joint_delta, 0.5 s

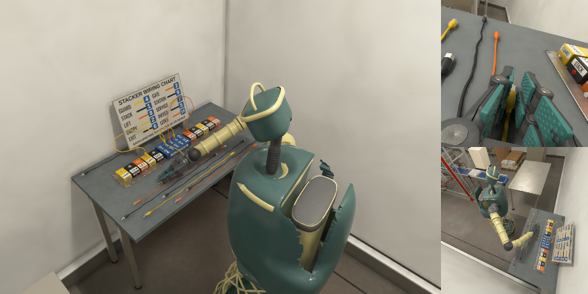R joints 80 55 68 104 6 -14 63, 744 -113 880, 35 86 -38, 93 -38 0, 14. Torso joints 724. Base. Camera -263 829 2212, 42 -65 -63, -83 -55 1

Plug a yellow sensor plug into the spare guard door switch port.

R546517468520496496517486 B500500500
